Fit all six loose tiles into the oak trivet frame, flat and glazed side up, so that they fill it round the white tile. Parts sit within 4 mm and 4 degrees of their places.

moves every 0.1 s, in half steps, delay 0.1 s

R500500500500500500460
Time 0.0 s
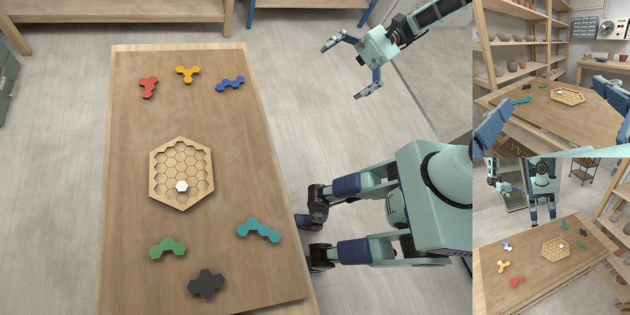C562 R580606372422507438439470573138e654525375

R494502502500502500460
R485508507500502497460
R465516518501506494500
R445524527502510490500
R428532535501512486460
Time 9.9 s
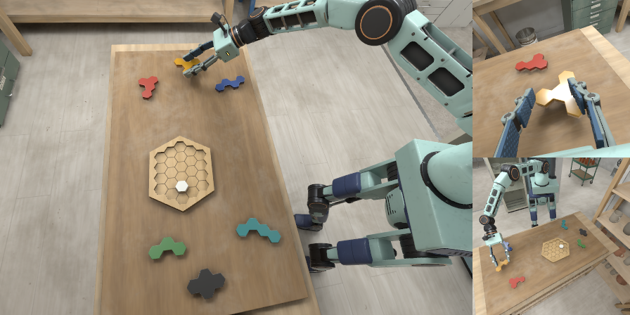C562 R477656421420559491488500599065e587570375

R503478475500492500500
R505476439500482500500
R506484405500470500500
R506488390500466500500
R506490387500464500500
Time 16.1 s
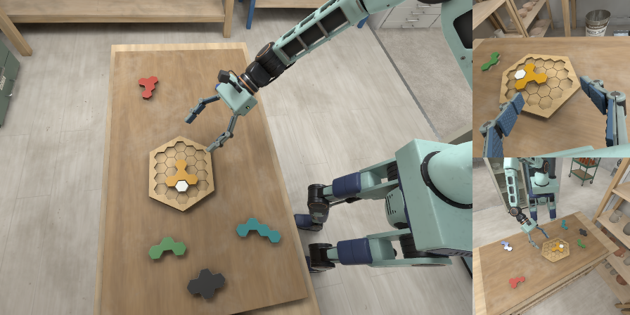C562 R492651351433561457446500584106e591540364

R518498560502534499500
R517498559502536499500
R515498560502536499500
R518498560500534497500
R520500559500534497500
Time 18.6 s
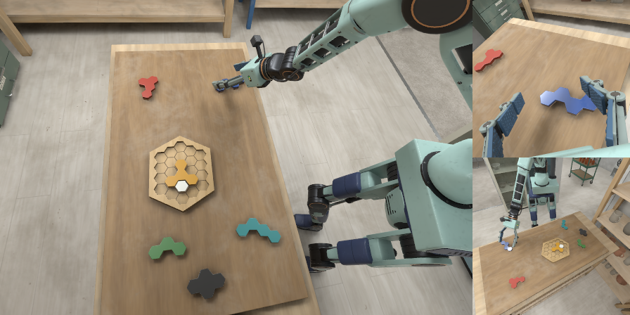C562 R510656411442567546562500579106e576535338

R493516503e485520494
R491524505e477528488
R493530503e474534487
R495528504e477532488
R497524503e481526490
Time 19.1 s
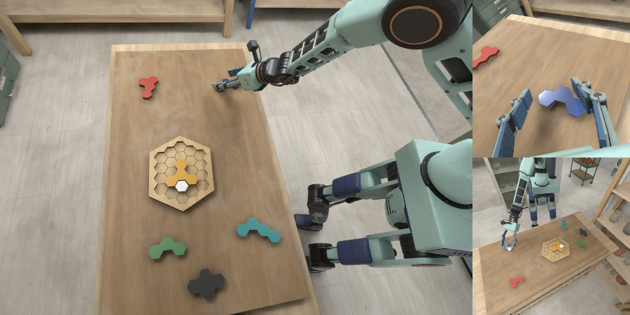C562 R508661412442567546562500579077e572541336

R498516501e485520491
R500510500e490512490
hold
hold
hold
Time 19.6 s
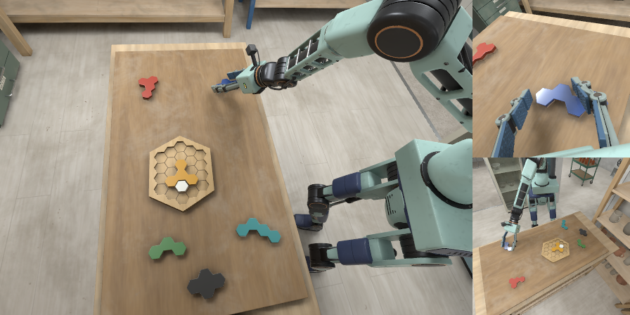C562 R508665412441567546562500579077e569545334

R500500500500500500478
hold
hold
hold
hold
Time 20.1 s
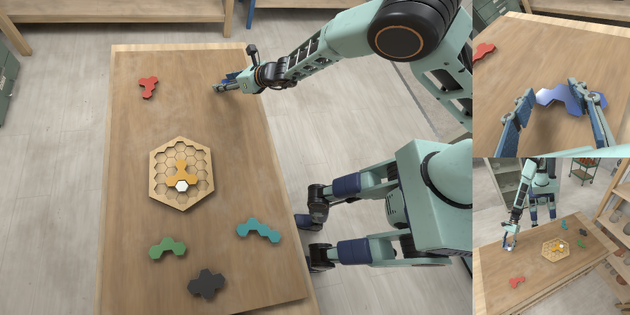C562 R508664412442567546562500579065e569545334

hold
R500496500
R500492500e498496491
R500480500e499490483
R500468500e505480483
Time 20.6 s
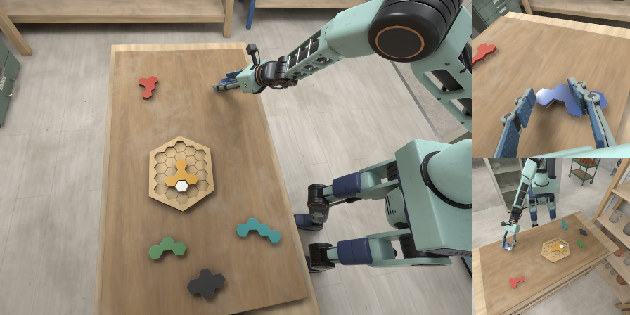C562 R508663412441567546562500579065e568544333

R500462500
R500466500
R500478500
R501490502
hold
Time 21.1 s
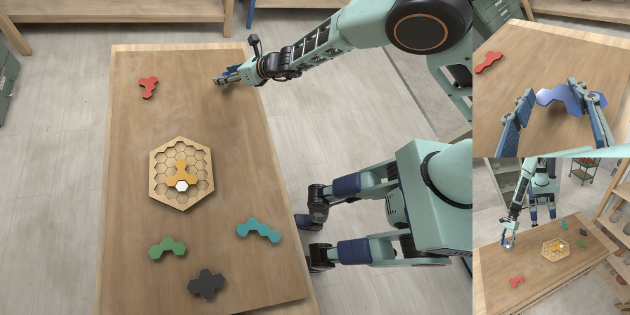C562 R508656412442567546562500579065e571539331

hold
hold
R495490491500498500500
R490480478500494500500
R476478445502488499500
R464484418500482500500
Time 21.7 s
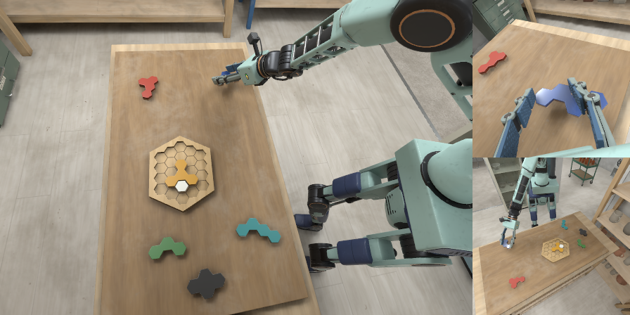C562 R507653409440567544559500581065e572536329

R457488403500478500500
R457492403500476500500
R457494403500476500500
R457496403500476500500
R459496405500476500500
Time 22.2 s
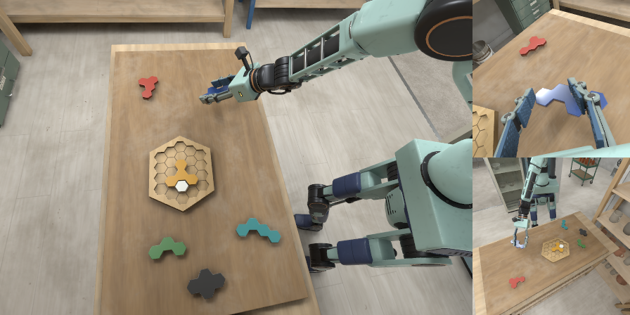C562 R495650382432567531541500591065e572532318

R459498405500476500500
R459500402500476500500
R459500405500478500500
R456500402498476501500
R459500402498476501500
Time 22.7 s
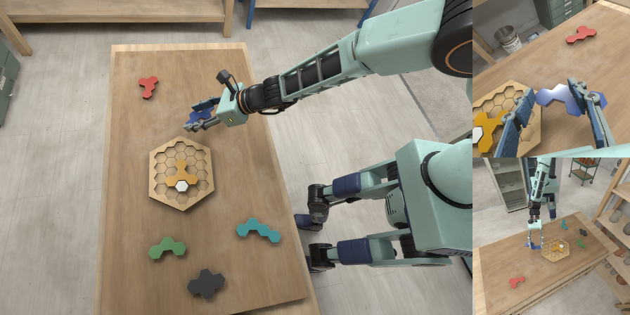C562 R485650358427567517522499598065e572531312

R459502402500476500500
R459504402500476500500
R457504403500476500500
R460506409500478500500
R466508417498480501500
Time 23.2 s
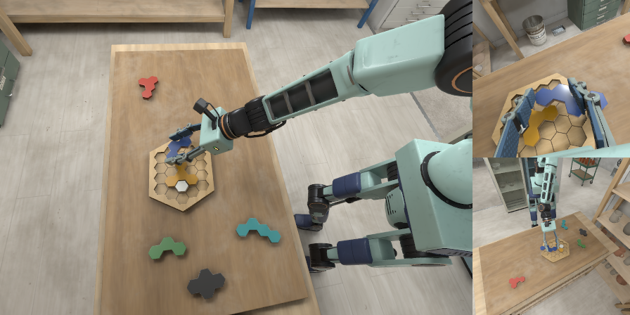C562 R474651331426567500500500600065e571533306

R473512432498484501500
R482514455500488500500
R489514473
R496510488500498500500
R499508496
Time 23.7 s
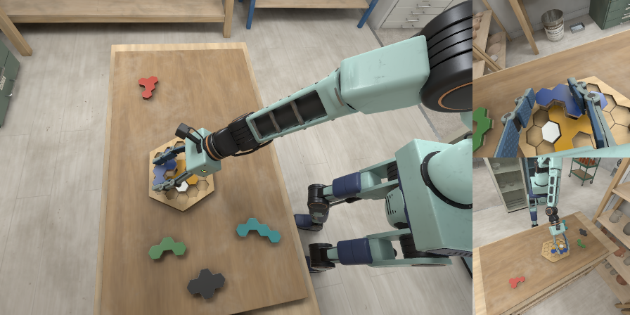C562 R467655315426567490487500599065e568538303

hold
hold
hold
R500506500
R502512499
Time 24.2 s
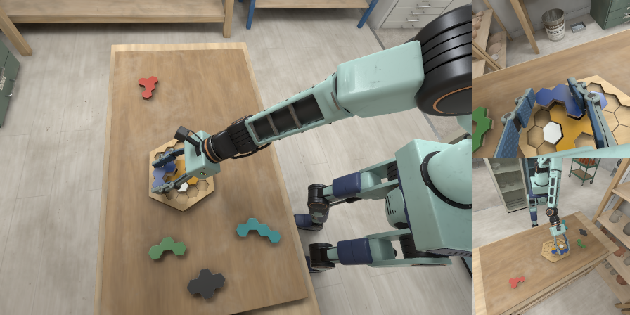C562 R467656314426567490486500599065e567539303

R502512499
R500508500
hold
hold
hold
R500500497500498500500
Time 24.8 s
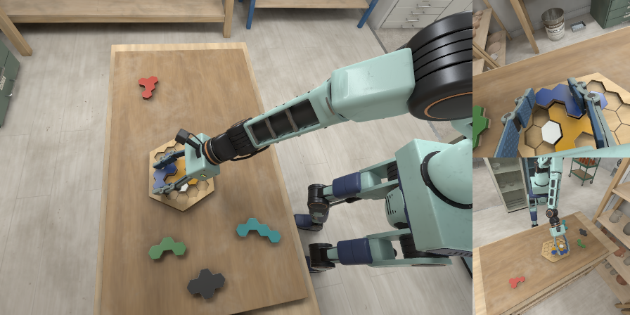C562 R467658314426567490486500599065e567540303

R500502497
R500504500
R500508500
R500510500
R500510500
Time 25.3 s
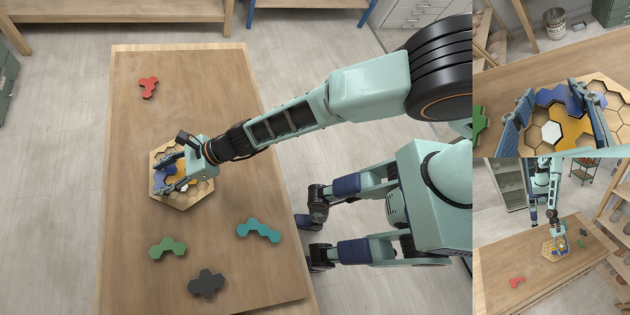C562 R467660314426567489486500599065e566542303

R500510500
R502510499
R502510499
R500506500
R500504500
